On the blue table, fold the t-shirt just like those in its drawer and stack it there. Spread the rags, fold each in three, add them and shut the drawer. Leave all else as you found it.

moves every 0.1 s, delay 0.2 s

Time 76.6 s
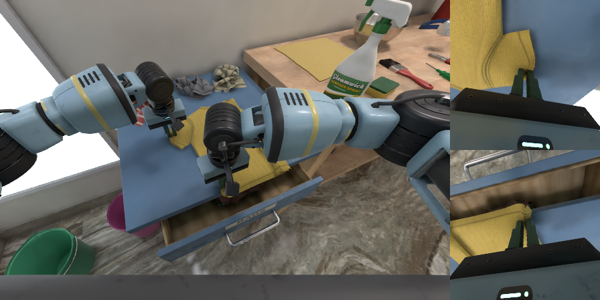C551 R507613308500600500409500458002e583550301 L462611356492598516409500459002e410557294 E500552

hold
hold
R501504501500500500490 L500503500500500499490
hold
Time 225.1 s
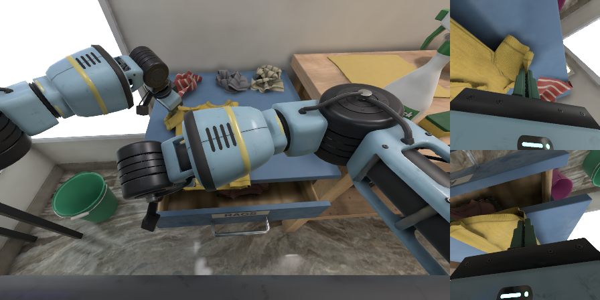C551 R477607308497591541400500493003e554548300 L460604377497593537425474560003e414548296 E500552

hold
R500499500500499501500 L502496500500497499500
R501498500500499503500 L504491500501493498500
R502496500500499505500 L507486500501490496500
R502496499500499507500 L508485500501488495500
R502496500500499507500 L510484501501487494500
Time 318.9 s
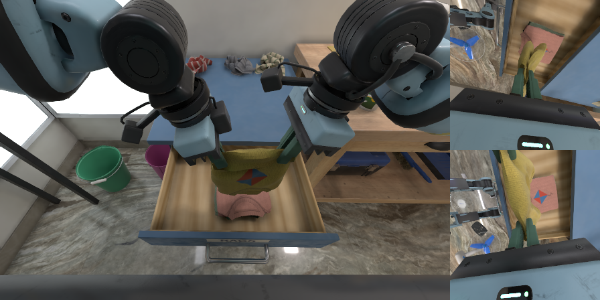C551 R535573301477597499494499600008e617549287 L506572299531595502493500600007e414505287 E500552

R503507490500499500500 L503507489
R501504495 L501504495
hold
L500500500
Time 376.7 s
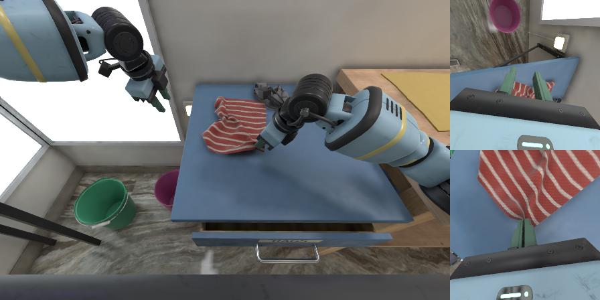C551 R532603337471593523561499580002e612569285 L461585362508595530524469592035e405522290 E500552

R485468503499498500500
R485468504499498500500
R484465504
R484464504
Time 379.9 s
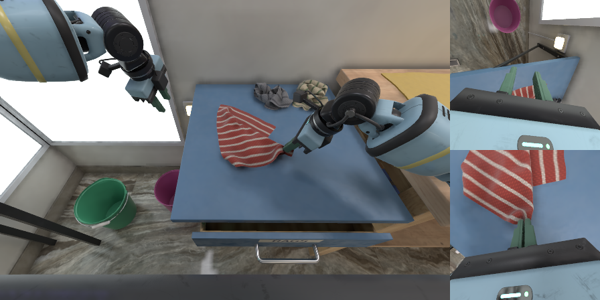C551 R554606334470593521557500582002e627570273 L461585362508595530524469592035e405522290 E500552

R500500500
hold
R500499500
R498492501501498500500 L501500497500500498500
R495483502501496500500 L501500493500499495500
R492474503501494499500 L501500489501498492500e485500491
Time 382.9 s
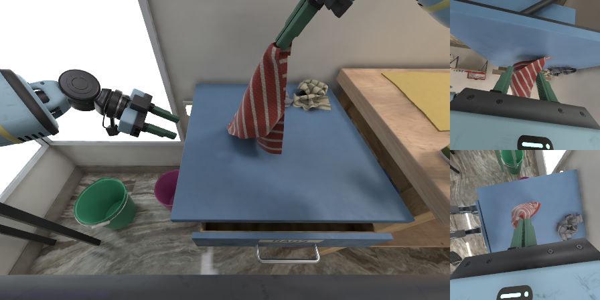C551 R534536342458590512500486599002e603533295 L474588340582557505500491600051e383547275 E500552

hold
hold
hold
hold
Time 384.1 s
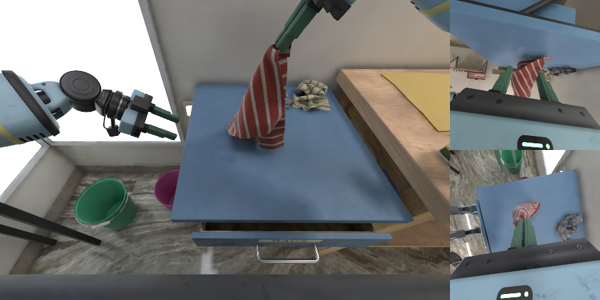C551 R534537343458590513500486599002e603534295 L474589340582557505500491600051e383547276 E500552

hold
hold
hold
hold
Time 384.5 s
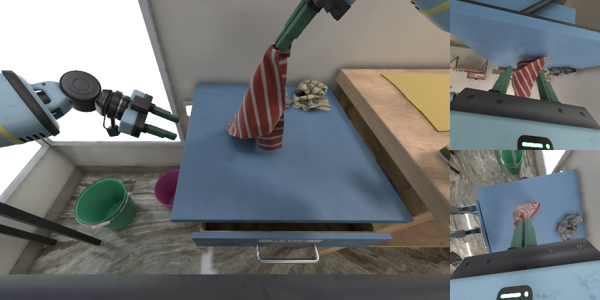C551 R534537343458590513500486599002e603534295 L474589340582557505500491600051e383547276 E500552

hold
hold
hold
hold
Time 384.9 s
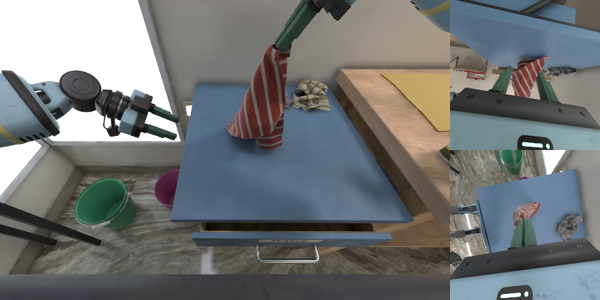C551 R534537343458590513500486599002e603534295 L474589340582557505500491600051e383547276 E500552

hold
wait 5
R501503493499500499500e506498497 L500499500500500502500
R502507485498500498500e514496493 L500499500500500505500
R504511477498500498500 L500498499500499507500
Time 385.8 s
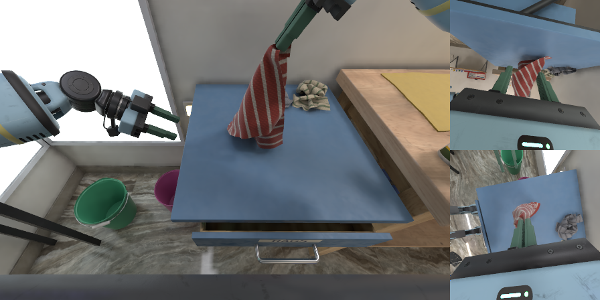C551 R534537343458590513500486599002e603534295 L474589340582557505500491600051e383547276 E500552

R505514473497500498500 L500497499500499509500
R505516472497500497500 L500496501500499509500
R505519475497501497500 L501498500499500509500
R505521478 L501499500499500509500e506484505
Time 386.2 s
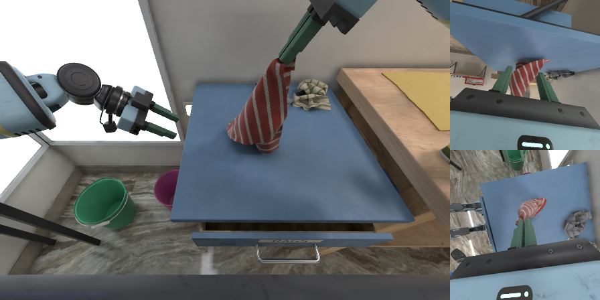C551 R535542332461592509500490599002e610535291 L474587340575566507500491600051e384542277 E500552

R506523480 L502498501500499508500
R506525481 L502498502500499508500
R505527482 L502500502500500508500
R505527484 L503498503500500507500
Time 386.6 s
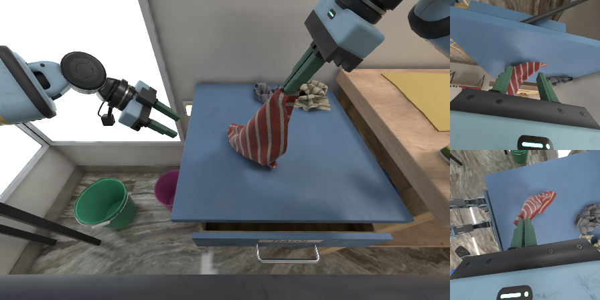C551 R537552323463592508500491600002e617542287 L474587340566575507499491600051e387536280 E500552

R505529484 L503499503500499507500
R505530484 L503499503500499507500
R505530485 L503499503500499507497
R505529485 L502499503500499507500
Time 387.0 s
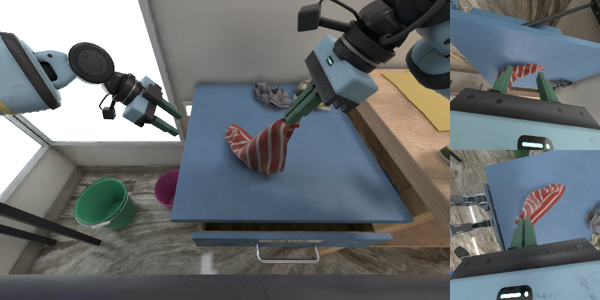C551 R540564315463593508500492600002e624549282 L475586341557582507500491600051e391532282 E500552

R504529485 L502499503500500507494
R505529485498500499500 L503500503500500507500
R505529485497500499500 L503500503500500506490
R505529484497500499500 L503500502500499506500
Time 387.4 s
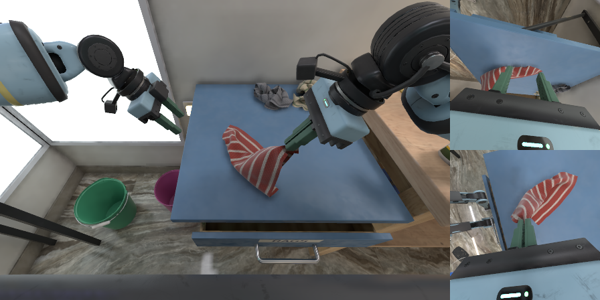C551 R541577309463593507500492600002e628555277 L476586343549587508500491600051e395529285 E500552

R505529485498500499500 L502500502500499506497e510488504
R505529485498500499500e508508488 L502500502500500506500
R505529486497500499500 L502500503500500506496
R505529486497500499500 L503500503500499506500
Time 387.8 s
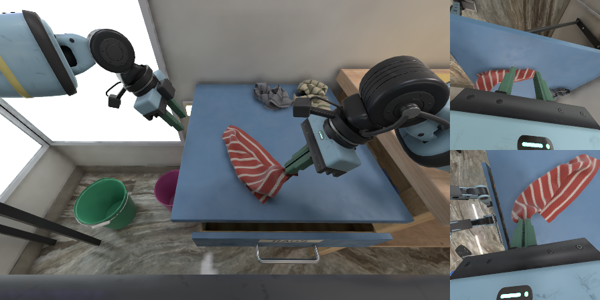C551 R544589302464593504500496600002e632560272 L477586344541591508500491600038e400525287 E500552

R505529487498500499500 L503500502500499506500
R504523489498500499500 L502500501500500505500
R503516492 L501500501500500503500
R501508497
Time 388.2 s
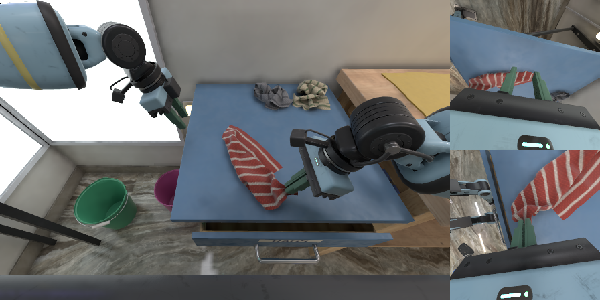C551 R545600297465594501500499600002e634563268 L478586344533594508500491600034e403523289 E500552

R500502499 L500500501500500500497
L500500500500500500497
hold
hold
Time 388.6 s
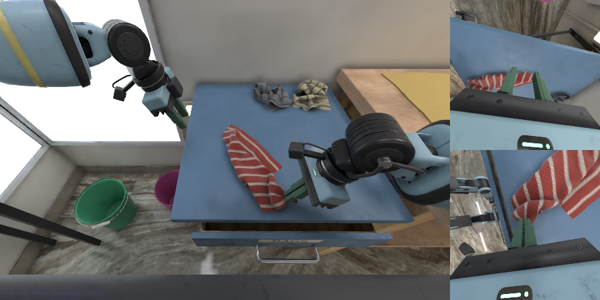C551 R546604295466594500500500600002e635565266 L479586345531595508500491600033e405522290 E500552

hold
R500500500500500500528
hold
hold
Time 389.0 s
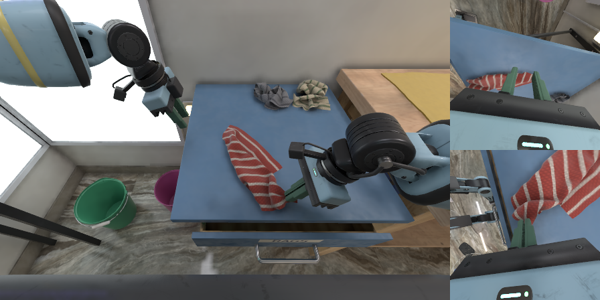C551 R546604295466594500500500600010e635564266 L479586345531595508500491600031e405522290 E500552

hold
hold
hold
hold
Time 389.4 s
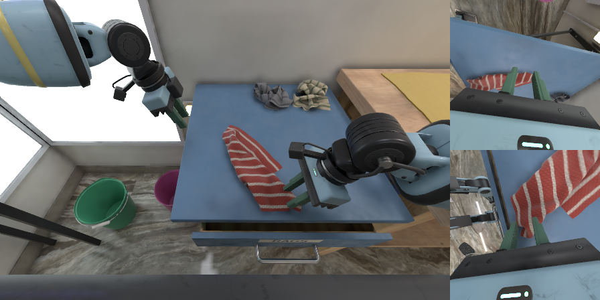C551 R546604295466594500500500600030e635564266 L479586345531595508500491600031e405522290 E500552

R502491501501500499500 L504502502500500502500
R505482502 L509504504499500503500
R506479503502501498500 L514506506499500505500
R506482504502503497500 L516507508499501506500
R505489506501509497500 L517508509499504506500
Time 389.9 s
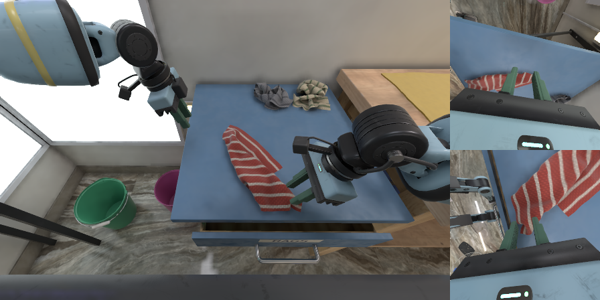C551 R548598296468595502501498600030e636562266 L482587346527596507500492600031e410522292 E500552

R503497508499515498500 L517508509499506504500
R501501511498518498500 L517508510500508504500
R500501513497518498500 L517507511500508504500
R500501515498518498500e493498509 L517507510500508504500
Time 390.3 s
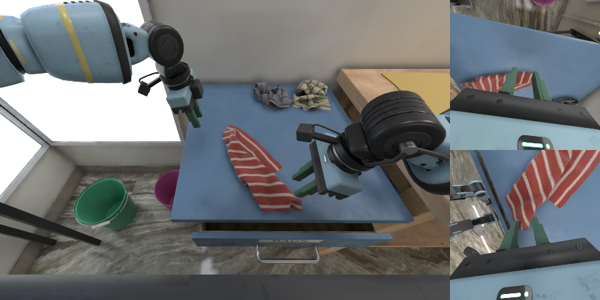C551 R549596299472596507520499598030e634561268 L489591350520598504509494599031e422524297 E500552

R499502517498519498500e492498510 L518507510500508504500
R498502518498519498500 L518508511500508505500
R498503518498518498500 L517508511500508505500
R498503519498518498500 L517509511500508504500
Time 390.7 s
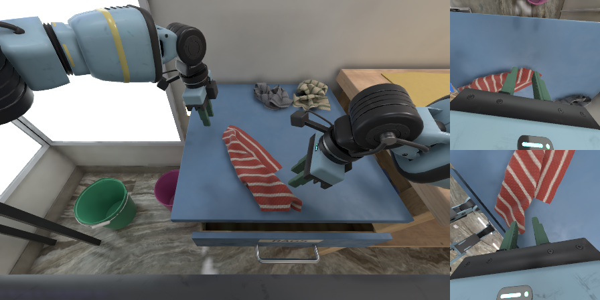C551 R549597306478597510546501589030e631560273 L497594355514599501521496598031e435528301 E500552

R497503519498518498500 L517510511501508504500
R496505518498517498500 L517511510501507504500
R496506516499516498500 L516511509500507504500
R498504510500510499500 L510508505500505503500
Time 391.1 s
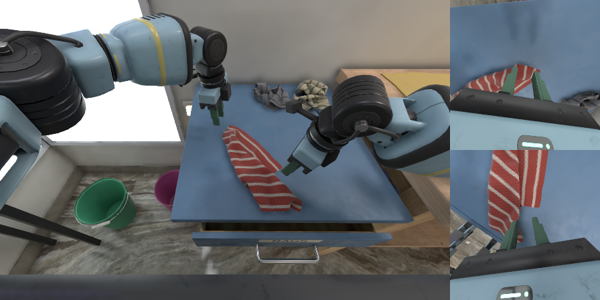C551 R548598313483598512565502576030e627561276 L503598359509600500531497595031e446532302 E500552

Le505510500
Le495513501
Le496513501
Le497511500
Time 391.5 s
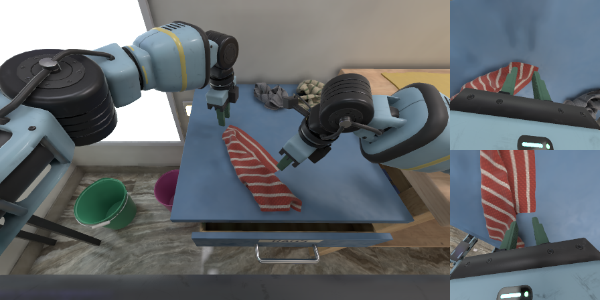C551 R547599317486598514574502567030e624562279 L506600361505600500537498593031e455539302 E500552

R500501500 Le498513500
Le500514500
Le501513500
R498508505499505499500 L505506503500502501500
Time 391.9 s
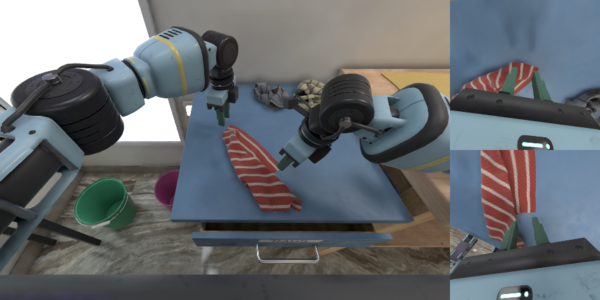C551 R547599317486598514574501567030e624562279 L506600361505600500537498593031e454544302 E500552

R496519513499511498500 L512515506500505503500
R495522515499511498500 L514517507500506504500
R496518511499509498500 L511513506501504504500
R498509506500505499500 L505507503501502502500
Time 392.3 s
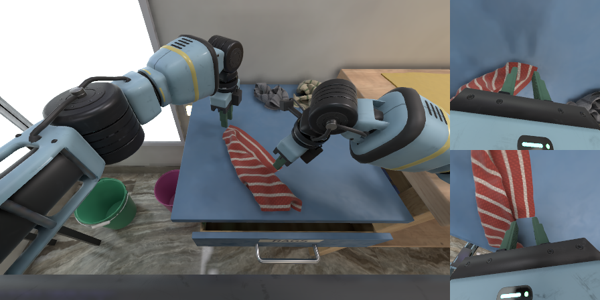C551 R546605321489598514581501559030e620565281 L510605363502600499542500591031e466547299 E500552

R499503502
hold
hold
R500502500 L501502500500499499500
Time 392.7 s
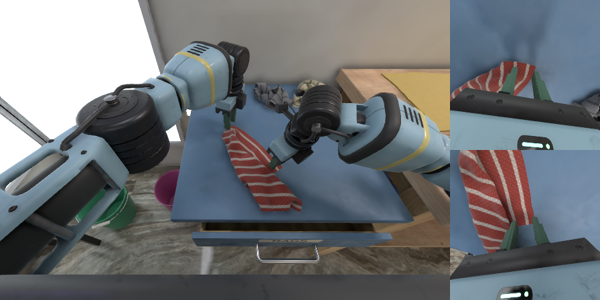C551 R545608322491599514584500555030e619566282 L511606363500600500544500590031e472548297 E500552

R499504501500501500500 L501503500499497497500
R498506501 L501505499498495495500
R498508501500500500500 L500507499497494493500
R498508500 L500508499497494492500
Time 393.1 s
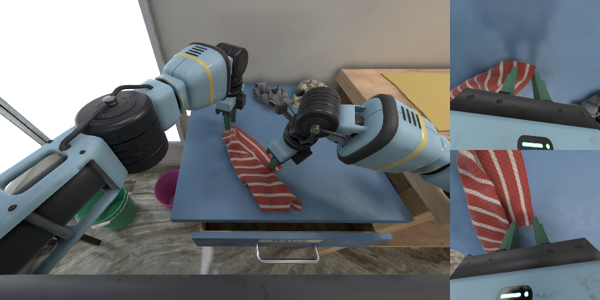C551 R545609323491599514584500554030e618567282 L512607363503600499541500591031e471548297 E500552

R498508500 L501507499497494493500
R498506500 L500505499498495495500
R499504501 L501503499498497496500
L500502500
